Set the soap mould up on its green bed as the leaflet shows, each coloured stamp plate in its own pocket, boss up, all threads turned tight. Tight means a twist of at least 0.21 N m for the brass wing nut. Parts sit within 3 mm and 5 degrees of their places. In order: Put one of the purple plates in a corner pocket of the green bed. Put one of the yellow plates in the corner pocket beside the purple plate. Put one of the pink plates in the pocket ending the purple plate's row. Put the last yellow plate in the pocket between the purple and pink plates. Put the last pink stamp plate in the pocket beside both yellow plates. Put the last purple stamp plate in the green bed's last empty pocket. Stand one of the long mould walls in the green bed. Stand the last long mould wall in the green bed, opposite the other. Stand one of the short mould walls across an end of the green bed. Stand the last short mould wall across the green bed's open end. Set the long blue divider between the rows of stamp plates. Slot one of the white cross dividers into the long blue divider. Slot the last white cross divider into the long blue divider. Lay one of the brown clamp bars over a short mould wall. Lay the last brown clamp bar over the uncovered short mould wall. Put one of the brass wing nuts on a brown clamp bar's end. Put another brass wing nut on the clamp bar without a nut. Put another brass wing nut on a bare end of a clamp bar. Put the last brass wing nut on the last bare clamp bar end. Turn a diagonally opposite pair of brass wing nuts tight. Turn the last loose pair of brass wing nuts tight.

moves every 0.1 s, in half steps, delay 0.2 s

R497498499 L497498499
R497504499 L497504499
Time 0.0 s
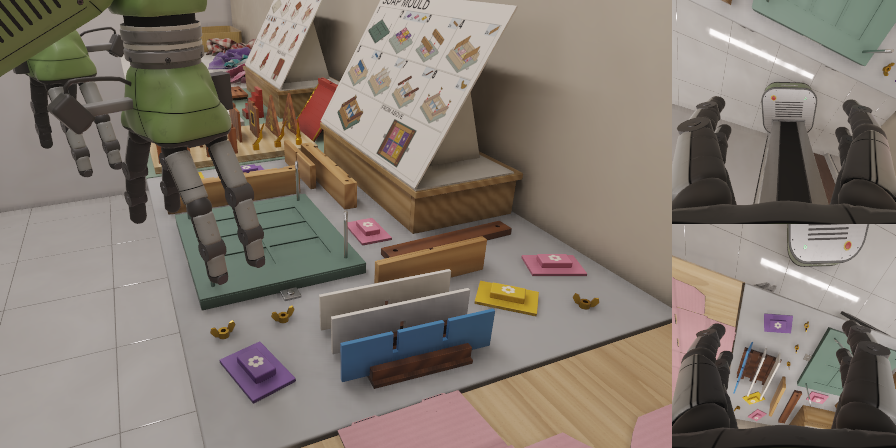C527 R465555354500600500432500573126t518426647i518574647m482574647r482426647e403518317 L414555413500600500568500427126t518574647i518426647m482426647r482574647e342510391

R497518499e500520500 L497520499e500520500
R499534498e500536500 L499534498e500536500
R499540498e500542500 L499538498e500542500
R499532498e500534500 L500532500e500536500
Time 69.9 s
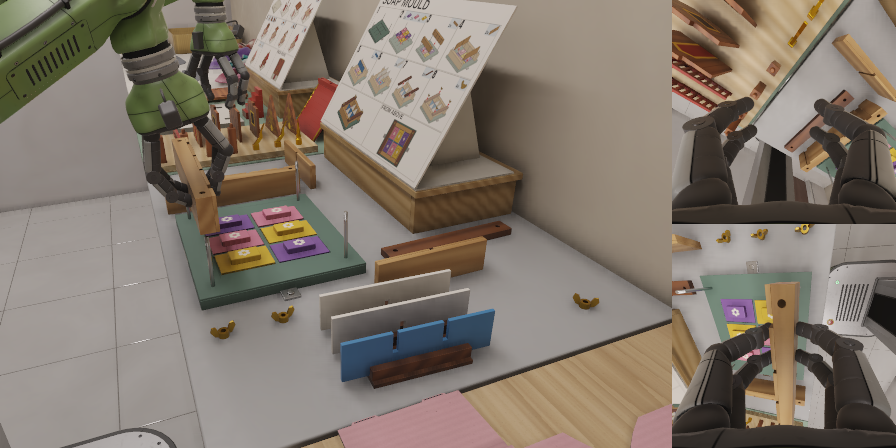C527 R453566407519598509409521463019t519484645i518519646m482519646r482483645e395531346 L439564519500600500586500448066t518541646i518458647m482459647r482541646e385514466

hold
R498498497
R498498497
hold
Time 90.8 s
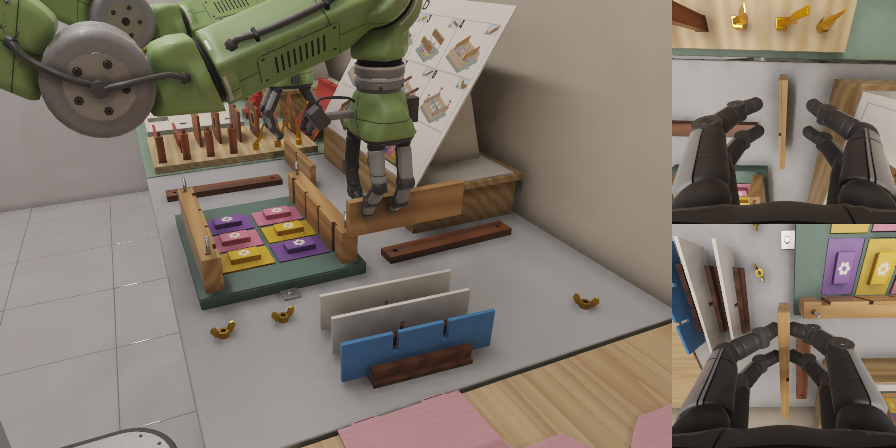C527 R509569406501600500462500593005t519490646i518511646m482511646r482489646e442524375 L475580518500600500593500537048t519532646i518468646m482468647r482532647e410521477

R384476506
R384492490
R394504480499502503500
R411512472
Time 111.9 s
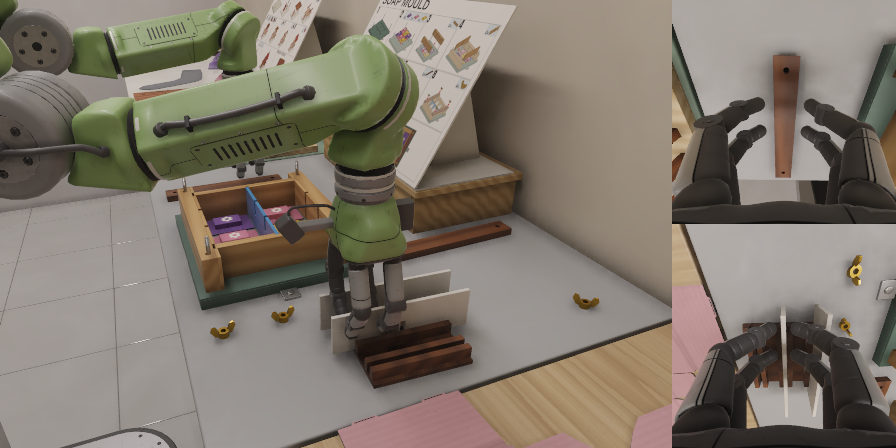C527 R506589367500600500469500595015t519485647i518515646m482515646r482484647e429534361 L454590491500600500537500407043t519529646i518471647m482471647r482529647e385527458

hold
Rt500505500i500495500m500495500r500505500
hold
Rt500506500i500495500m500495500r500506500
Rt500505500i500495500m500495500r500506500
Rt500505500i500495500m500495500r500506500
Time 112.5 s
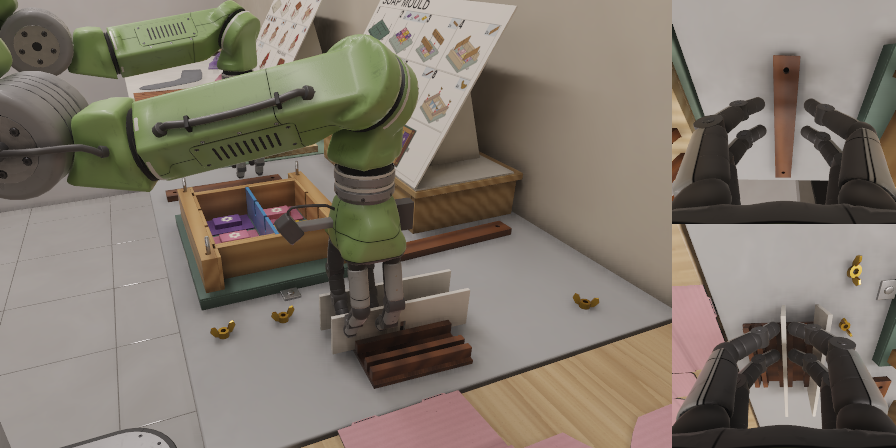C527 R506589367500600500469500595008t519488647i518512647m482512647r482487647e429534361 L454590491500600500537500407043t519529646i518471647m482471647r482529647e385527458

Rt500501500i500499500m500499500r500504500
Rt500511494i500485492m500485492r500515492
Rt500520488i500471482m500471482r500528482
Rt500527483i500463474m500463474r500537473
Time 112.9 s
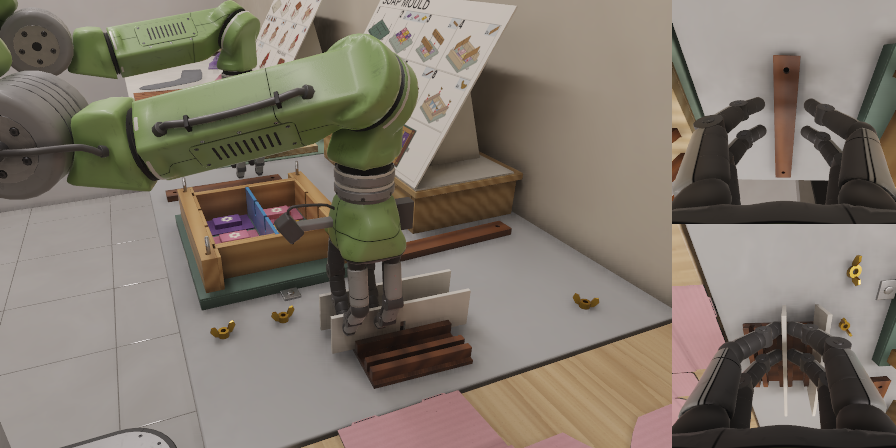C527 R506589367500600500469500595002t519492647i518510647m482510647r482492648e429534361 L454590491500600500537500407043t519529646i518471647m482471647r482529647e385527458

Rr500535475
R498492501t500525484
R498482501
R498466501
R498444504
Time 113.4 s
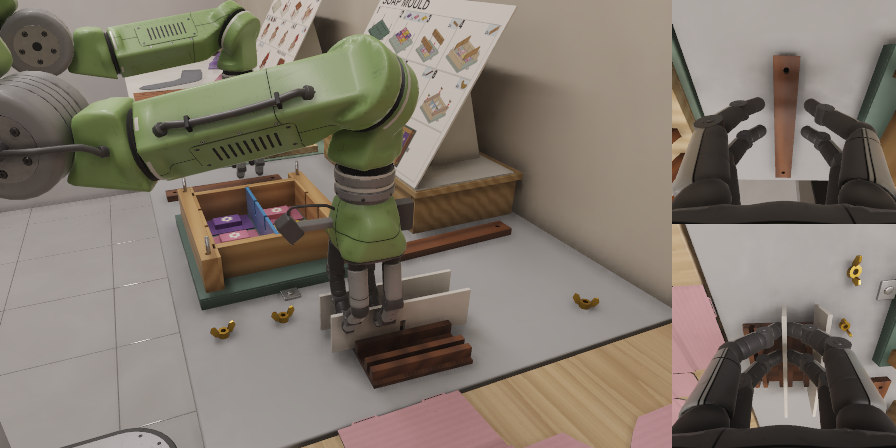C527 R506589367500600500469500595000t519494646i518508646m482508646r482494646e429534361 L455590491500600500537500407043t519529646i518471647m482471647r482529647e385527458

R494426517
R488416536501498502500
R478422563
R467440588500498500500
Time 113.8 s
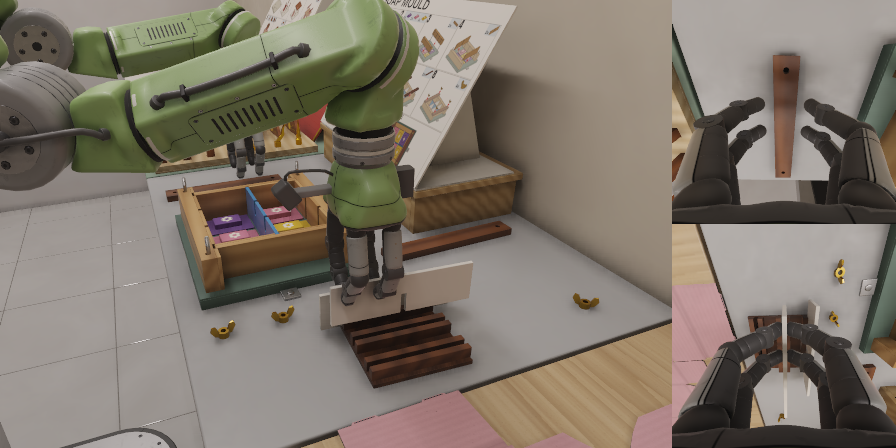C527 R505578368501600500469501595000t519494646i518508646m482508646r482494646e430531362 L455590491500600500537500407043t519529646i518471647m482471647r482529647e385527458

R452462601500498500500
R440480605501496502500
R429492602501496502500
R421498596
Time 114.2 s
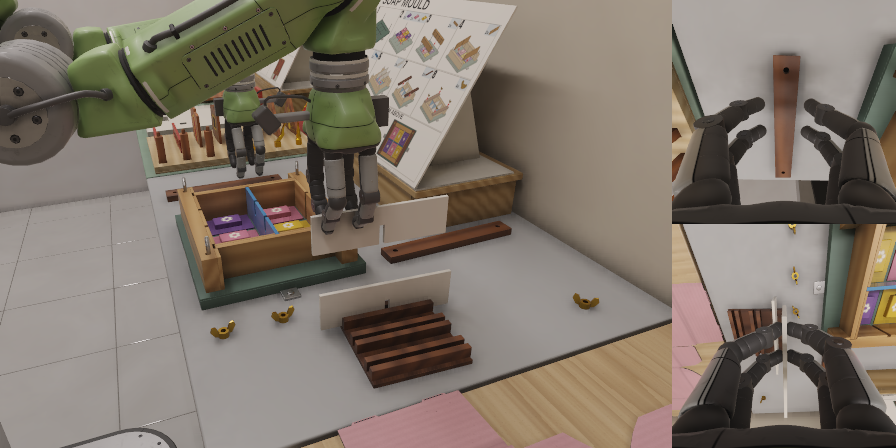C527 R499565385501600500468501595000t519494646i518508646m482508646r482494646e427527366 L454590491500600500537500407043t519529646i518471647m482471647r482529647e385527458

R411500587501498502500
R404500578501496502500
R404498566503496501500
R410500551
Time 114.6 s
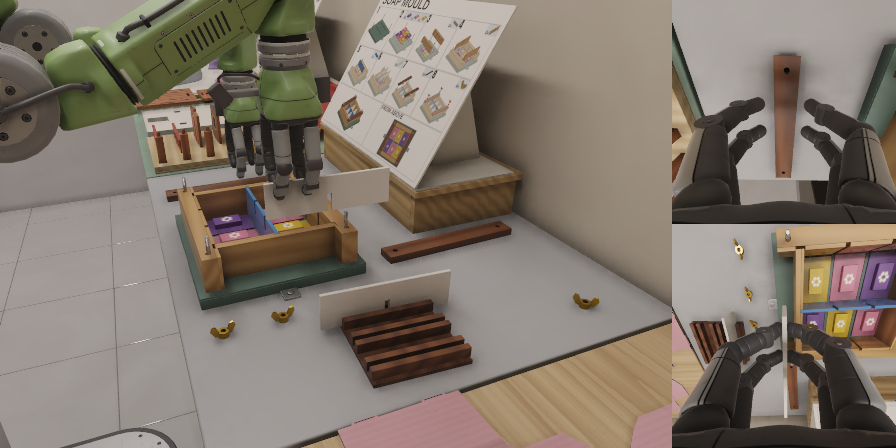C527 R485564403501600499466501594000t519494646i518508646m482508646r482494646e420528368 L454590491500600500537500407043t519529646i518471647m482471647r482529647e385527458

R428508536501498502500
R452522520
R474530510
R489528504
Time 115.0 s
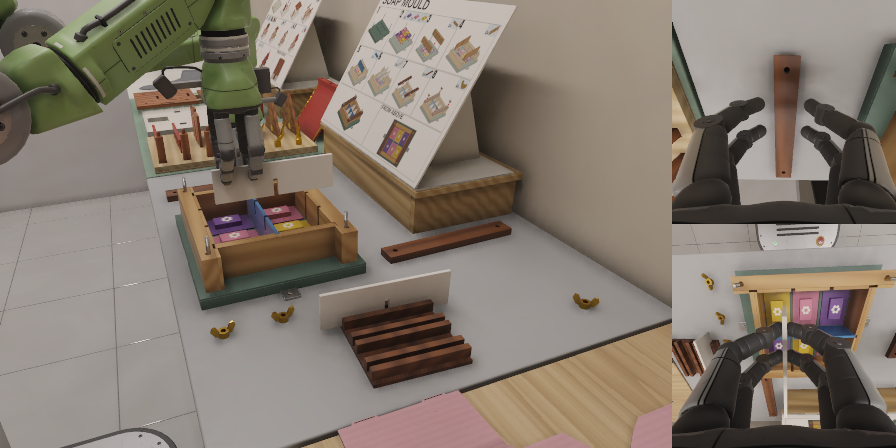C527 R464565416501600499464501593000t519494646i518508646m482508646r482494646e412530366 L454590491500600500537500407043t519529646i518471647m482471647r482529647e385527459

R496518500
hold
hold
hold
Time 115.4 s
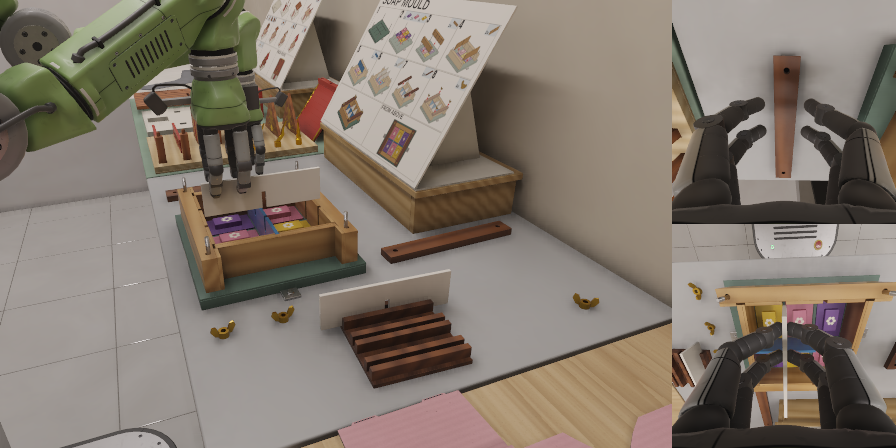C527 R461570417500600499463501593000t519494646i518508646m482508646r482494646e411534365 L455590491500600500537500407043t519529646i518471647m482471647r482529647e385527459

hold
hold
R500506500501498502500
R499512498
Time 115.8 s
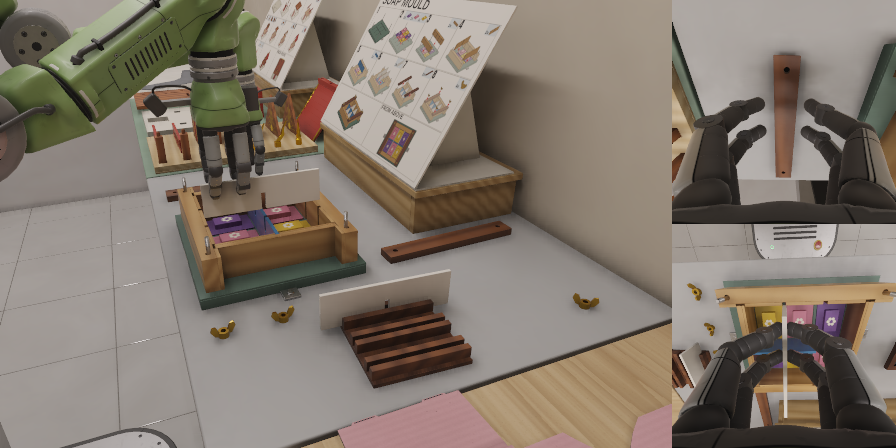C527 R461571417500600500463501593000t519494646i518508646m482508646r482494646e411534365 L454590491500600500537500407043t519529646i518471647m482471647r482529647e385527459

R499516498
R499518498502498499500e496504498
R499514498e496502498
R496510498500500500500e498502497
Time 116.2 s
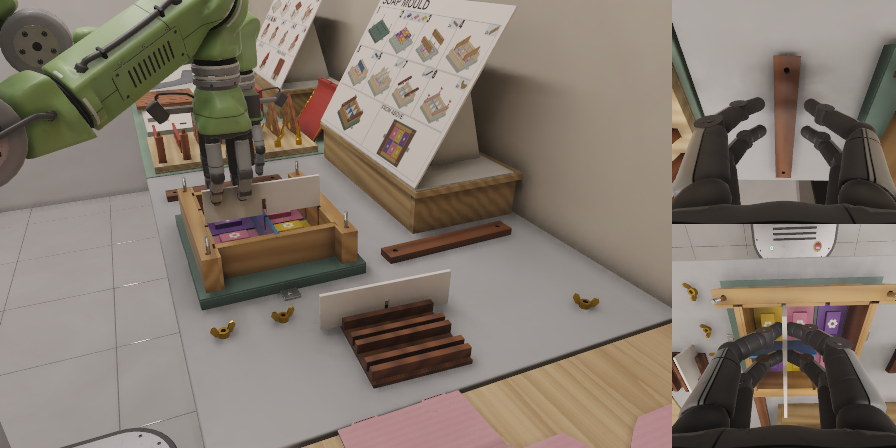C527 R461573417499600500462500593000t519494646i518508646m482508646r482494646e411535365 L454590491500600500537500407043t519529646i518471647m482471647r482529647e385527459

hold
hold
R500498500
hold
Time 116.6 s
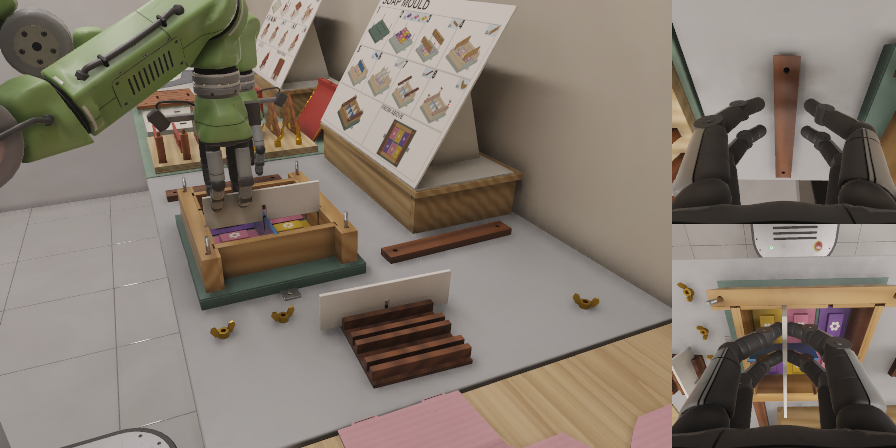C527 R461575417499600500462500593000t519494646i518508646m482508646r482494646e410535364 L454590491500600500537500407043t519529646i518471647m482471647r482529647e385527459

hold
hold
R499506498
R502516499
R502522499
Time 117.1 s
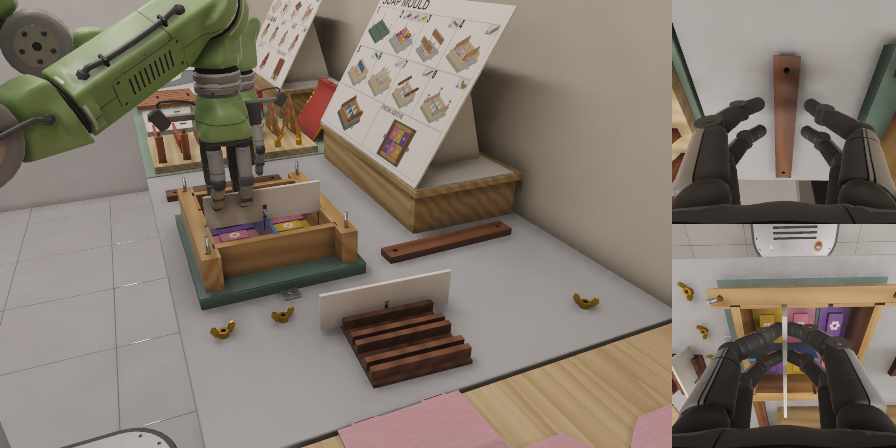C527 R461575417499600500462500593000t519494646i518508646m482508646r482494646e410535364 L454590491500600500537500407043t519529646i518471647m482471647r482529647e385527459

R499522498
R497516499t499524485
R497510499
R499506498
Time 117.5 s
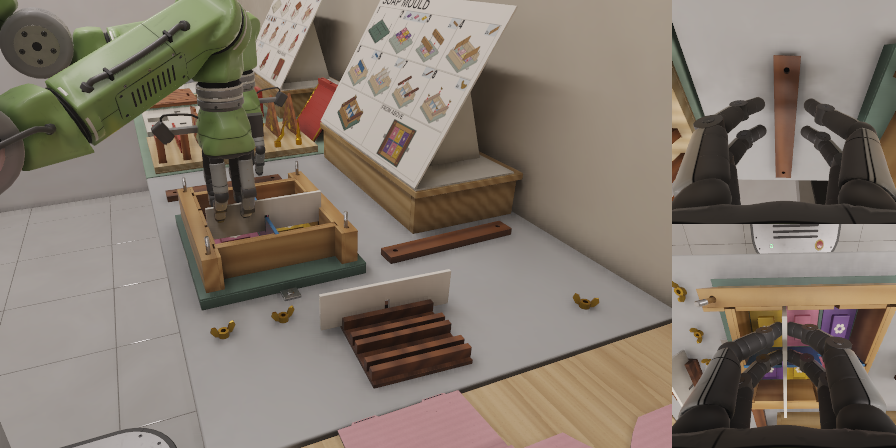C527 R461580417499600500462500592000t519494646i518508646m482508646r482494646e410537364 L454590491500600500537500407043t519529646i518471647m482471647r482529647e385527459

hold
hold
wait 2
R497506499
R497514499
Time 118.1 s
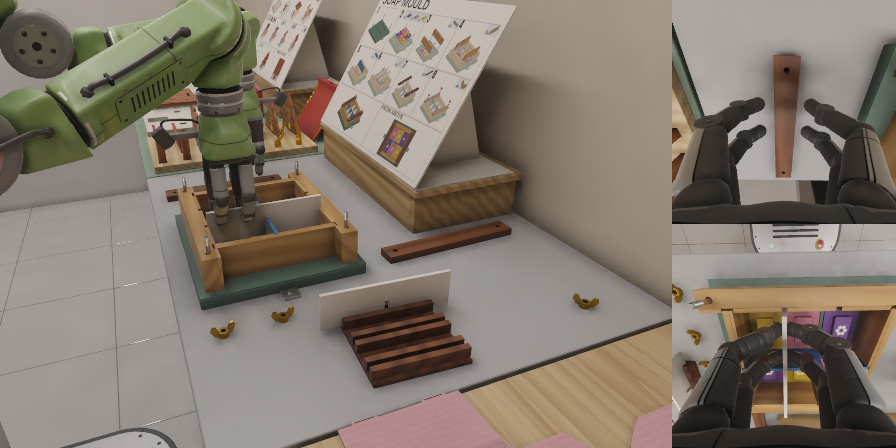C527 R461581417499600500462500593000t518494646i518508646m482508646r482494646e410537363 L454590491500600500537500407043t519529646i518471647m482471647r482529647e385527459

R497520499
R497520499
R497516499
R499510498
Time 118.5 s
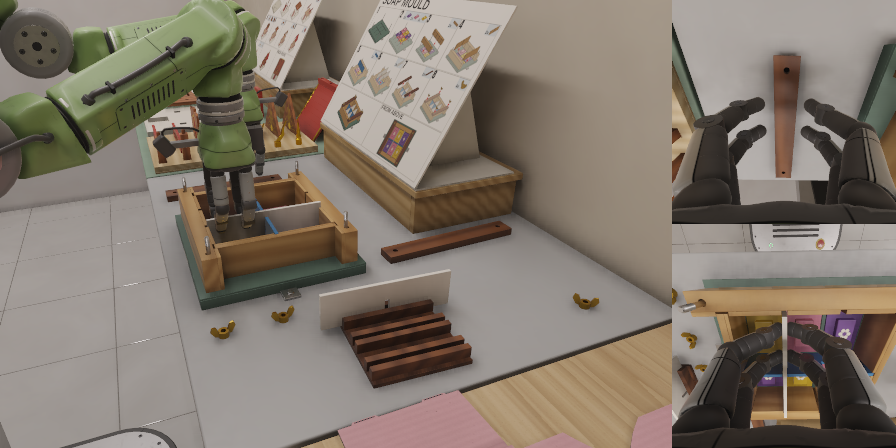C527 R461585417499600500462500593000t518494646i518508646m482508646r482494646e409538363 L454590491500600500537500407043t519529646i518471647m482471647r482529647e385527459

hold
hold
hold
hold
hold
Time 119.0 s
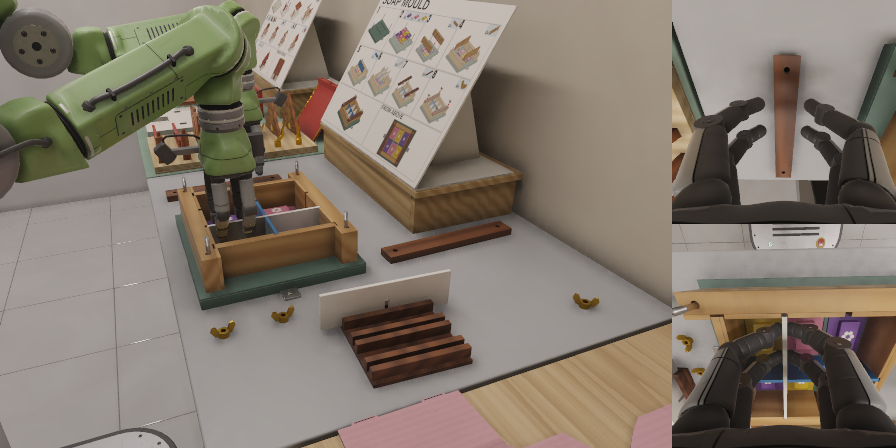C527 R461586417500600500462500593000t518494646i518508646m482508645r482494646e409539363 L454590491500600500537500407043t519529646i518471647m482471647r482529647e385527459

R497502499t500513494i500480490m500480490r500519490
R497504499t500501500i500499500m500499500r500501500
Rt500499500i500501500m500501500r500499500
Rt500499500i500501500m500501500r500499500
R499500498t500498499i500501499m500501499r500499499
R500494500t500498499i500502499m500502499r500498499
R499486498t500490500i500509500m500509500r500490500
R499478498t500488501i500512501m500512501r500487501
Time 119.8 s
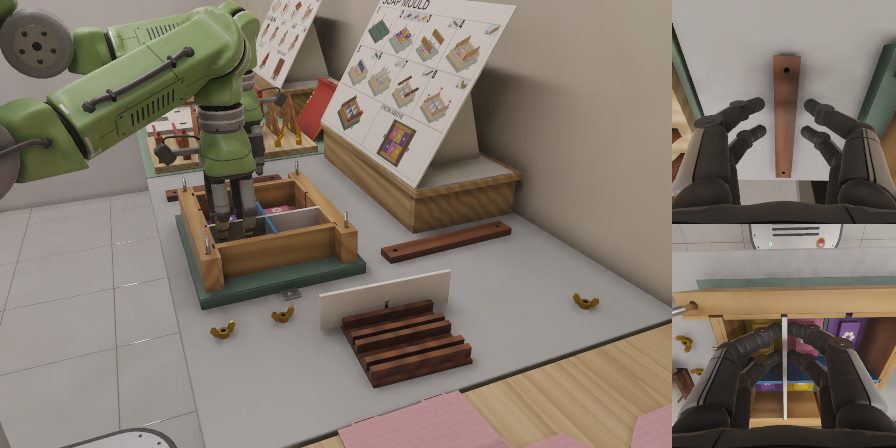C527 R461587417500600500462500592003t518492646i518511646m482510646r482491646e409539363 L454590491500600500537500407043t519529646i518471647m482471647r482529647e385527459

R503464498i500509501m500509501r500490501
R513452495
R536460486
R559478478500502500500t500499500
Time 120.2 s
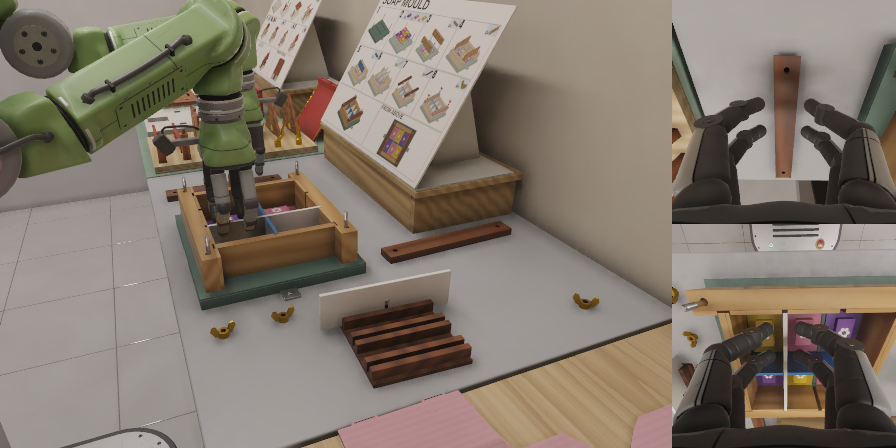C527 R461582417500600500462500592025t518480647i518521646m482520646r482480647e410538363 L454590491500600500537500407043t519529646i518471647m482471647r482529647e385527459

R583492464500504500500
R598500449500504500500
R597504431500504500500
R590504419499504498500
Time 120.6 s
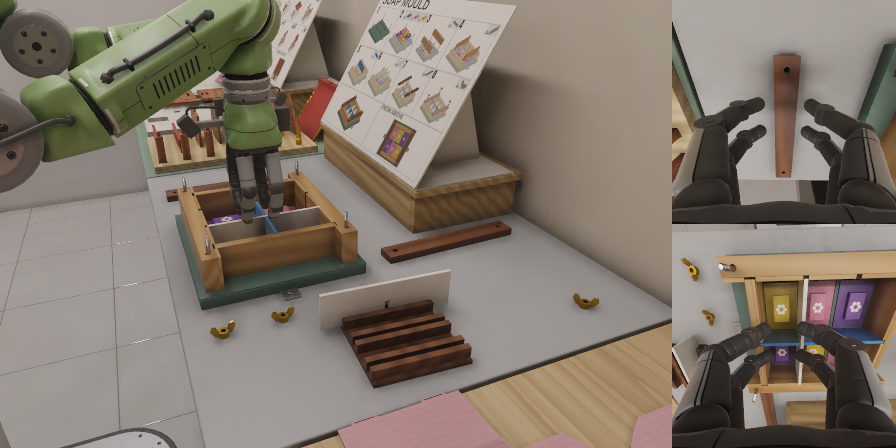C527 R473576413499600501463499593028t518478647i518522647m482521646r482478647e416535367 L454590491500600500537500407043t519529646i518471647m482471647r482529647e385527459

R578504407498504497500
R565504399498504497500
R548504402499504498500
R534504414
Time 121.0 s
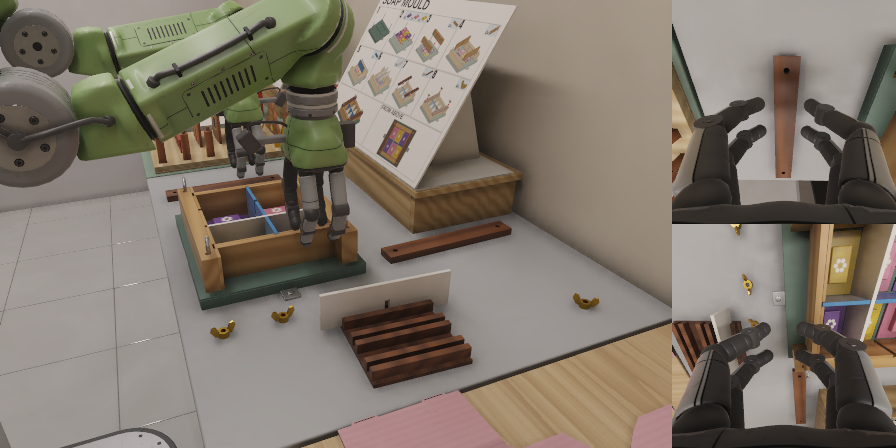C527 R493578397499600501466499594028t518478647i518522647m482521646r482478647e425534368 L455590491500600500537500407043t519529646i518471647m482471647r482529647e385527458

R520504438499502498500
R509504463
R504502482
hold
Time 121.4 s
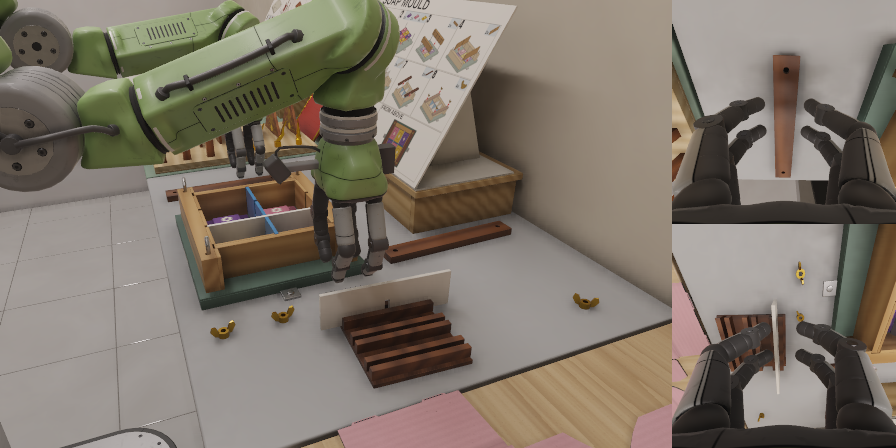C527 R502579380499600501468498595028t518478647i518522647m482521646r482478647e429533364 L454590491500600500537500407043t519529646i518471647m482471647r482529647e384527458

hold
hold
R497500499
hold
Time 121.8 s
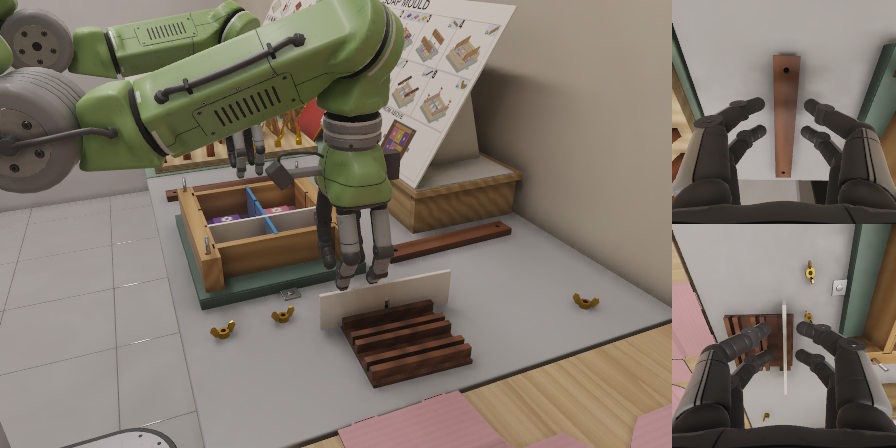C527 R503579377500600501468499595028t518478647i518522647m482521646r482478647e429533364 L454590491500600500537500407043t519529646i518471647m482471647r482529647e385527458

hold
hold
R496512500497502499500t500505500i500495500m500495500r500505500
R495526498
R496536500t500505500i500495500r500505500
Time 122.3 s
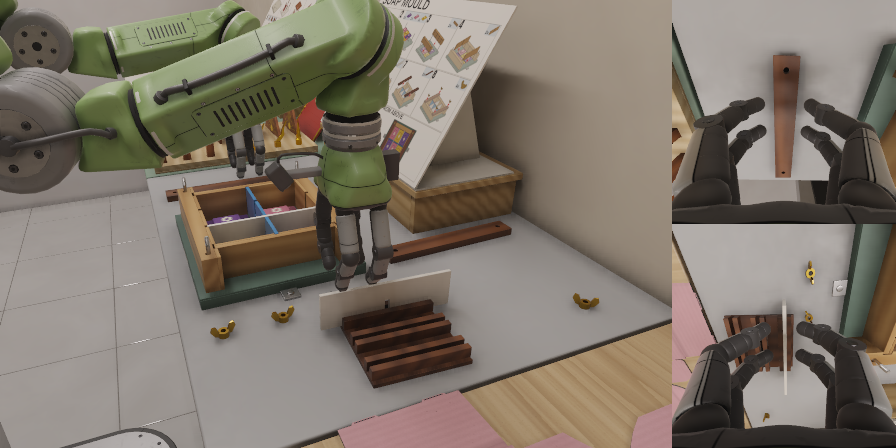C527 R503579377500600501468499595028t518478647i518522647m482521646r482478647e429533364 L454590491500600500537500407043t519529646i518471647m482471647r482529647e385527458

R497536499t500503499i500496499m500496499r500505499
R497530499t500509497i500488496m500488496r500512496
R497520499t500502499i500498499m500498499r500503499
Rt500505499i500493498m500494498r500507498
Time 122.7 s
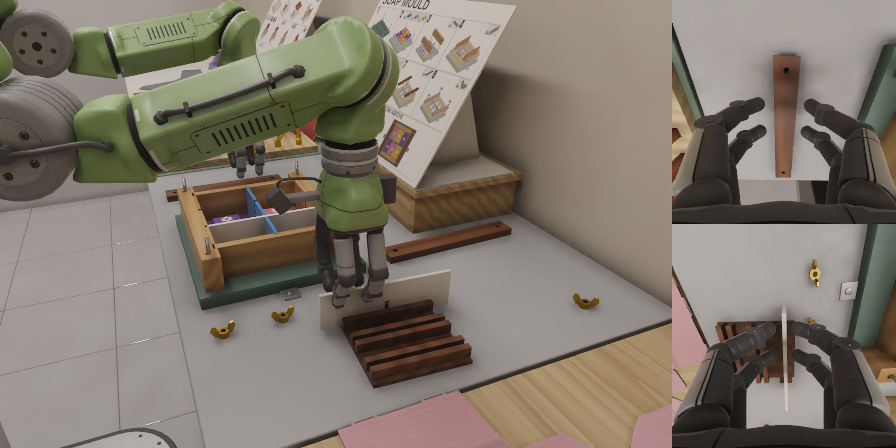C527 R502587377499600499469500595015t518484646i518516646m482516646r482485646e427535364 L454590491500600500537500407043t519529646i518471647m482471647r482529647e385527458

Rt500496502i500505502m500505502r500494502
hold
hold
Rm500502501
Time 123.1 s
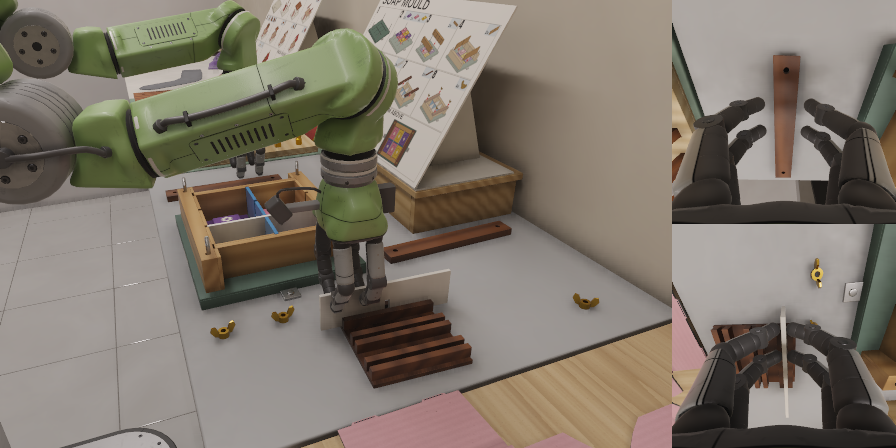C527 R502589377500600500469500595009t518487646i518512645m482512645r482488645e427536364 L454590491500600500537500407043t519529646i518471647m482471647r482529647e385527458

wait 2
Rt500505500i500496500m500496500r500505500
hold
Rt500505500i500496500m500495500r500505500
Rt500505500i500496500m500495500r500505500
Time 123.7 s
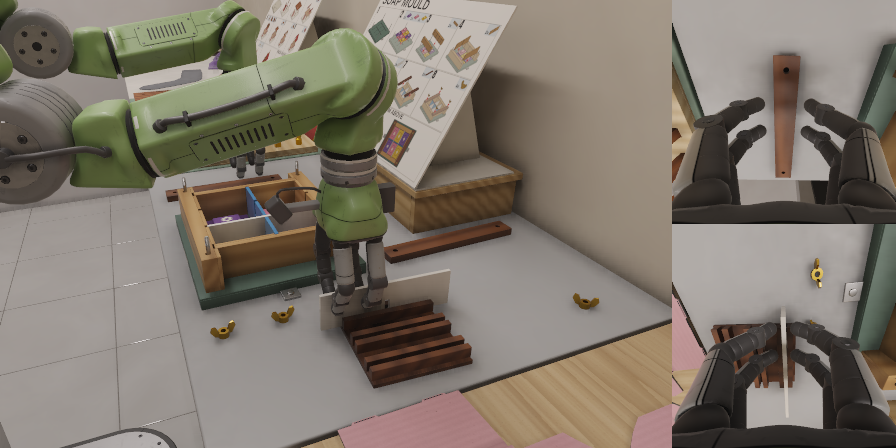C527 R502589377500600500469500595013t518486647i518515646m482515646r482485647e427536364 L454590491500600500537500407043t519529646i518471647m482471647r482529647e385527458

Rt500505500i500496500m500495500r500505500
Rt500505500i500496500m500495500r500505500
Rt500505497i500494497m500493497r500507497
Rt500515492i500479489m500478488r500521489
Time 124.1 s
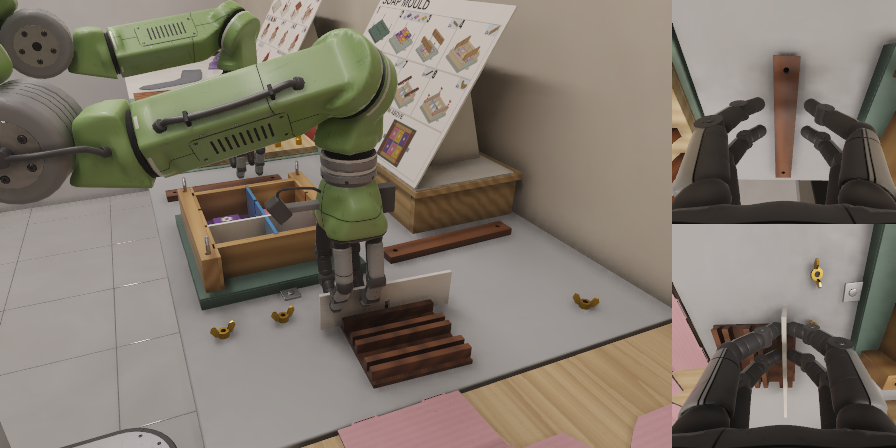C527 R502589377500600500469500595002t518492647i518510647m482510647r482491647e427536364 L454590491500600500537500407043t519529646i518471647m482471647r482529647e385527458

Rt500524485i500466478m500466477r500533478
Rt500526483i500464475m500463474r500536474
R500494500r500535475
R500482500i500465476
R498462501t500525484
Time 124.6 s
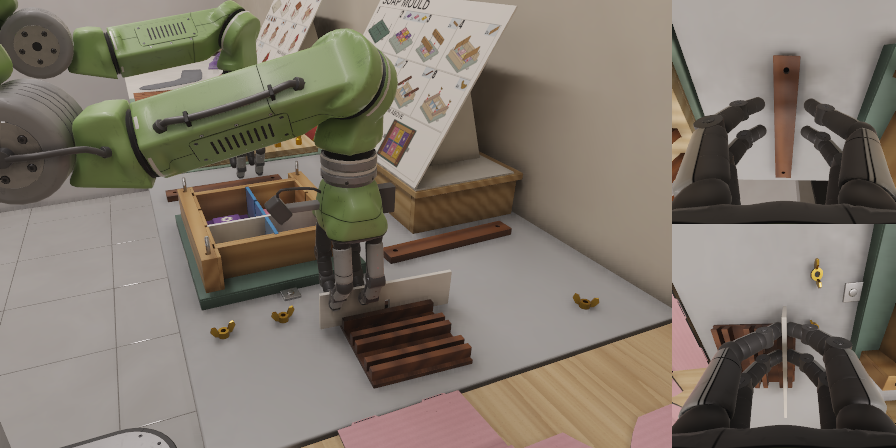C527 R502589377500600500469500595000t518494646i518508646m482508646r482493646e427536364 L455590491500600500537500407043t519529646i518471647m482471647r482529647e385527458

R496442505
R492424518
R484416541
R475424569500498500500
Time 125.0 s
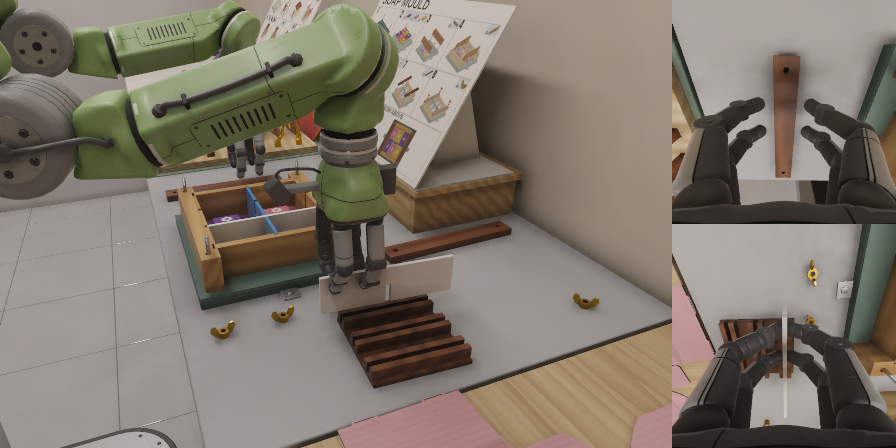C527 R502582378500600500469500595000t518494646i518508645m482508646r482494646e428534364 L455590491500600500537500407043t519529646i518471647m482471647r482529647e385527458

R463444592
R449466605499498503500
R438484609501496502500
R428494605
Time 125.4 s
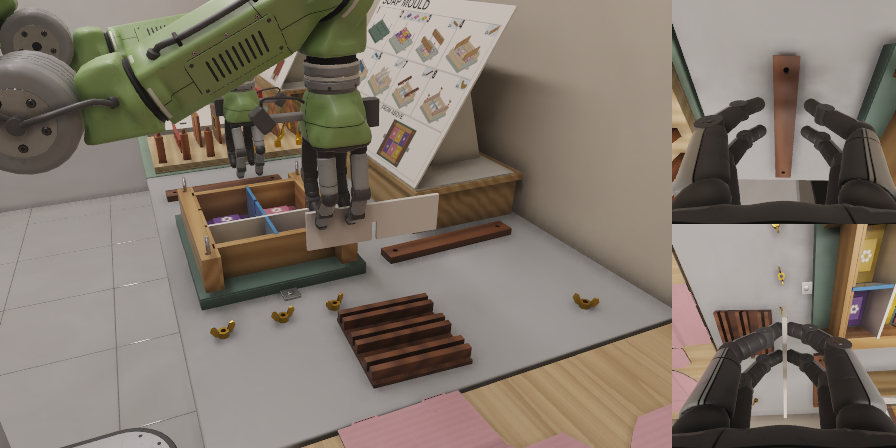C527 R497567391501600499468501595000t518494646i518508645m482508646r482494646e428530367 L454590491500600500537500407043t519529646i518471647m482471647r482529647e385527458

R417500597501496502500
R408500589
R401500581503498501500
R402500570503498501500
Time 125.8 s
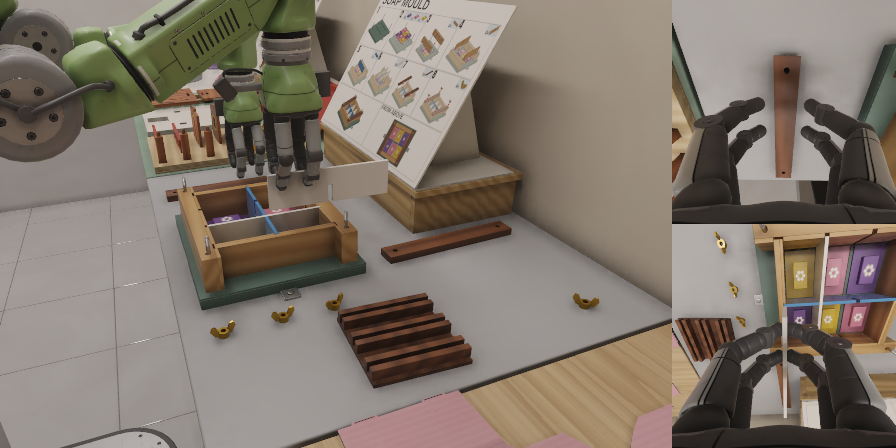C527 R482565413501600499466501594000t518494646i518508645m482508646r482494646e423529372 L454590491500600500537500407043t519529646i518471647m482471647r482529647e385527458

R408500557501496502500
R426506540
R448520525
R470528512
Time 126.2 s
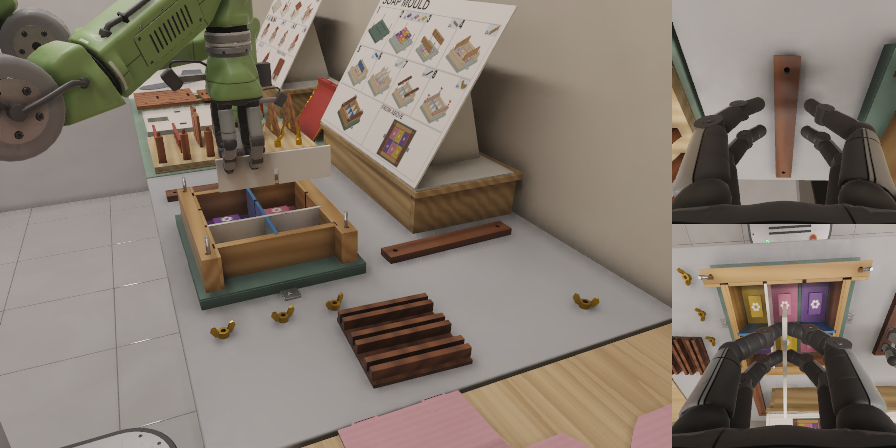C527 R462564428501600499464501593000t518494646i518508645m482508646r482494646e416530372 L454590491500600500537500407043t519529646i518471647m482471647r482529647e385527458

R488528502
R497520499
hold
Re490464487
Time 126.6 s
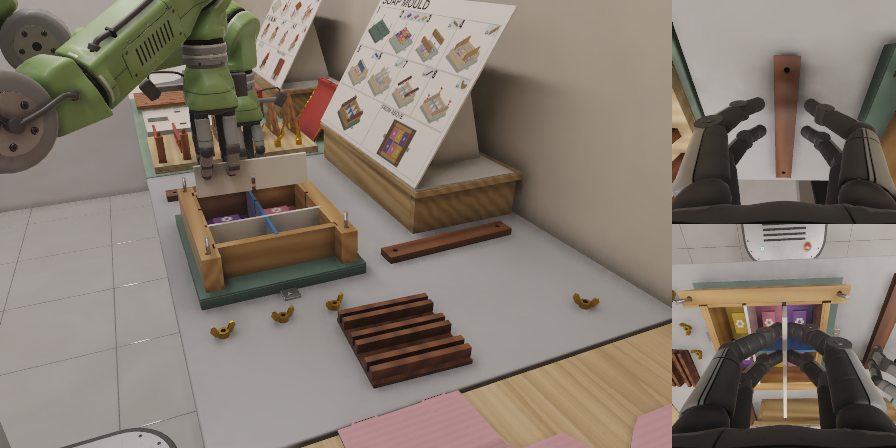C527 R455570431500600499463501593000t518494646i518508645m482508646r482494646e414533372 L454590491500600500537500407043t519529646i518471647m482471647r482529647e385527459

Re490462487
Re490462487
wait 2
R498506497502498499500
R498512497502496499500
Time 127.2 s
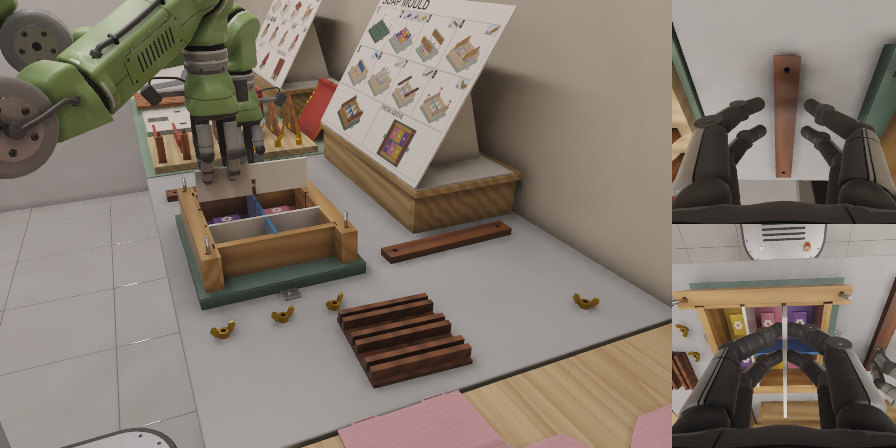C527 R455571431500600499463501593000t518494646i518508645m482508646r482494646e414534372 L454590491500600500537500407043t519529646i518471647m482471647r482529647e385527458

R498516497
R499516498
R499514498e499500498
R497508499e499496498
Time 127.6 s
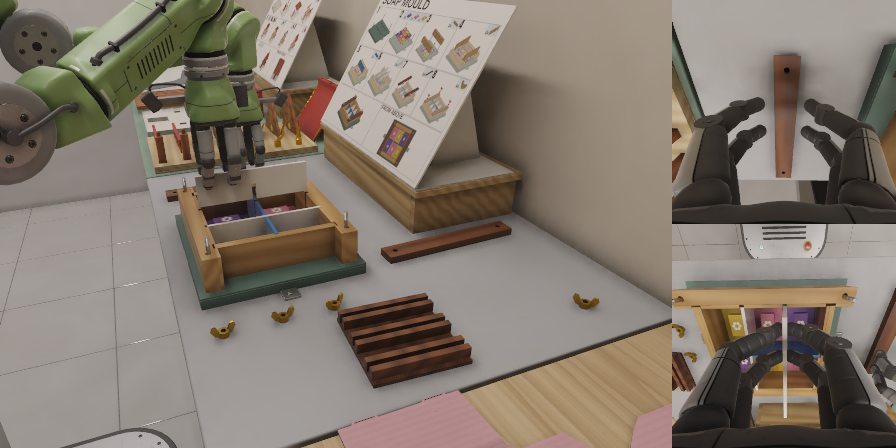C527 R455573431500600500462500592000t518494646i518508645m482508646r482494646e414536371 L454590491500600500537500407043t519529646i518471647m482471647r482529647e385527459

hold
hold
R499500498
hold
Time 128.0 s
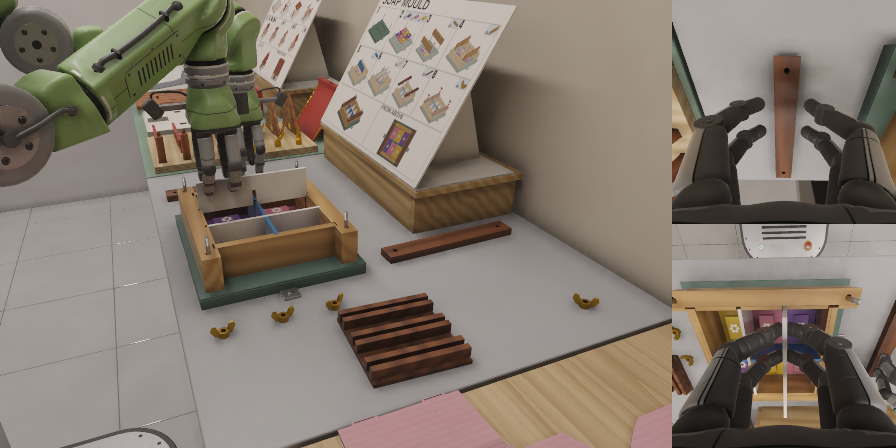C527 R455575431500600500462500592000t518494646i518508645m482508646r482494646e413536370 L455590491500600500537500407043t519529646i518471647m482471647r482529647e385527459

hold
R499498498
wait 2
R499506498
R500516500
R500520500
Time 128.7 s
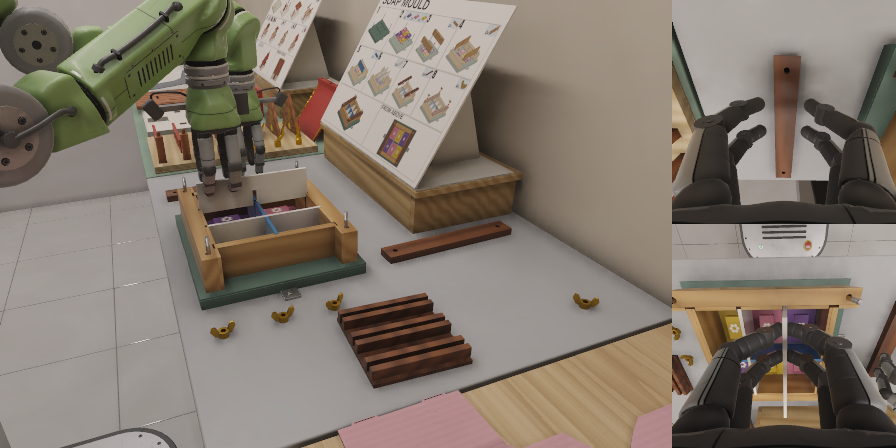C527 R455575431500600500462500592000t518494646i518508645m482508646r482494646e413536370 L454590491500600500537500407043t519529646i518471647m482471647r482529647e385527459

R500520500
R499516498
R499512498
R499504498t500524485m500463474
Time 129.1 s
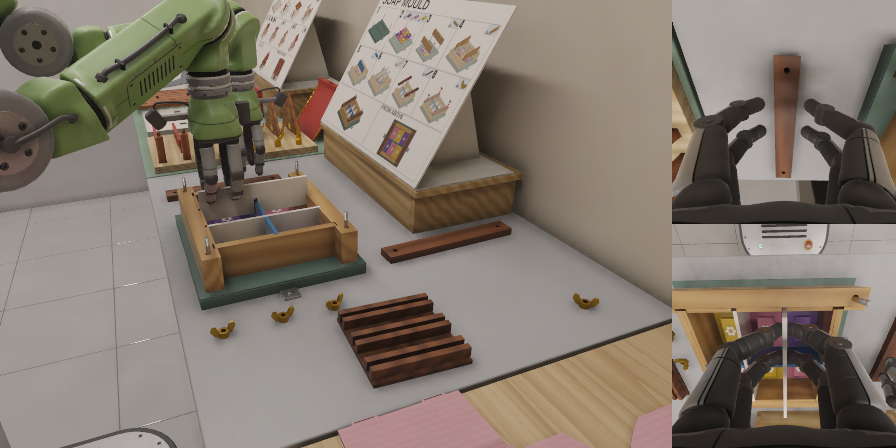C527 R455579431500600500462500592000t518494646i518508645m482508646r482494646e413537370 L454590491500600500537500407043t519529646i518471647m482471647r482529647e385527459

hold
hold
hold
hold
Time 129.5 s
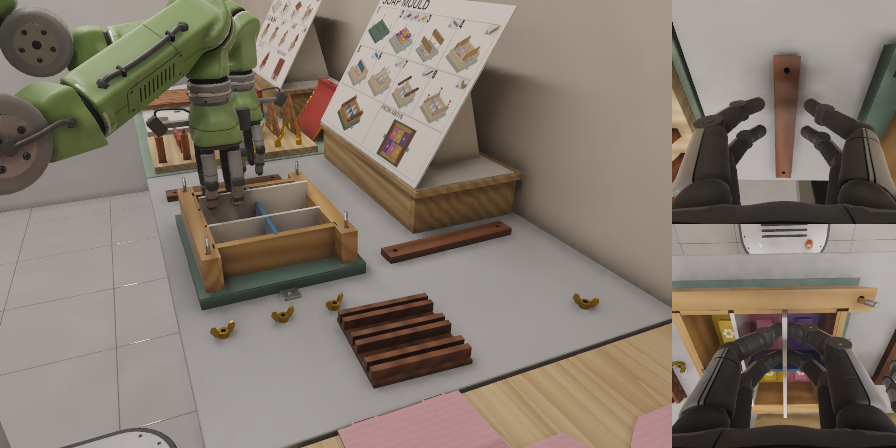C527 R455581431500600500462500592000t518494646i518508645m482508646r482493646e413538369 L454590491500600500537500407043t519529646i518471647m482471647r482529647e385527458

R497504499
R497512499
R497514499
R498514497
R498516497
R499516498
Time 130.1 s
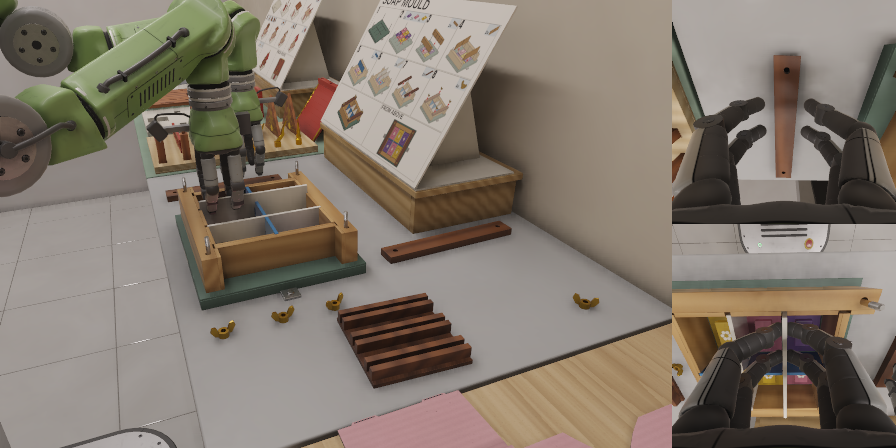C527 R455583431500600500462500592000t518494646i518508645m482508646r482493646e413538369 L454590491500600500537500407043t519529646i518471647m482471647r482529647e385527459

R497510499
hold
hold
hold
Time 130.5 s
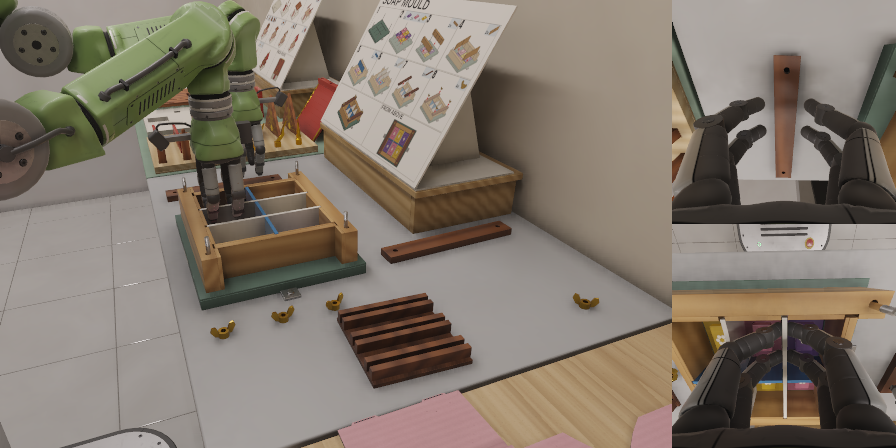C527 R455586431500600500462500592000t518494646i518508645m482508646r482493646e412539369 L454590491500600500537500407043t519529646i518471647m482471647r482529647e385527459

hold
Rt500513494i500480490m500479489r500519490
R499502498t500499500i500499500m500499500r500501500
Ri500501500m500501500r500499500
Rt500499500i500501500m500501500r500499500
R499500498t500499499i500501499m500501499r500499499
R499496498t500498500i500502500m500502500r500498500
R499488498t500490500i500509500m500509500r500491500
R499478498t500485500i500515500m500514500r500485500
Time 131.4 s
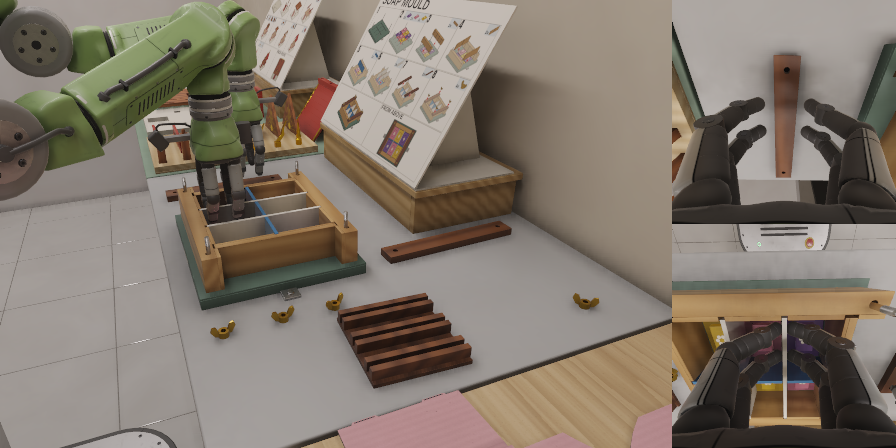C527 R455586431500600500462500592003t518491646i518511646m482510646r482491646e412539369 L454590491500600500537500407043t519529646i518471647m482471647r482529647e385527459

R502458499t500482500i500518500m500517500r500482500
R506444499i500512500
R525444495
R548456491
